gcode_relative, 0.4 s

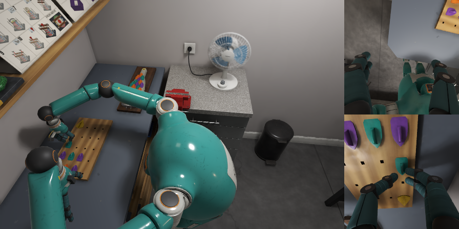R 636 -226 63, 0 -11 -99, 99 -16 1, 14, tips 0 -16 146, 12 15 146, -12 15 146. L 400 189 283, 0 0 -100, 0 -100 0, 126, tips 0 75 145, 12 -74 147, -12 -74 147. Base. Camera 53 495 1002, 0 -69 -73, -100 2 -2

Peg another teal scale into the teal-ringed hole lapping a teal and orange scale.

T1 G91 G1 X0.6 Y0.8 Z-18.7
